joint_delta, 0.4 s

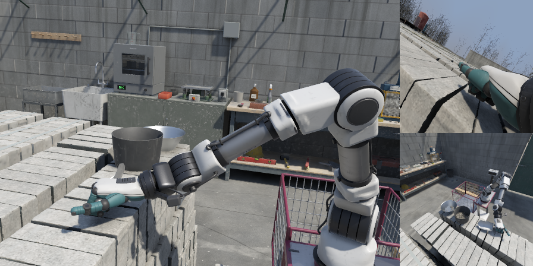R joints 24 28 -48 108 157 21 -134, 626 -726 1101, 27 -48 -84, 28 -79 54, 0, tips 70 93 80, 22 41 62, 6 39 53, -12 41 47. Camera 1179 -399 1481, -95 -17 -26, -20 98 7

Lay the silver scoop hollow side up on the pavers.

R473534459511497528536500t494503500i500502497m500503501r500502500
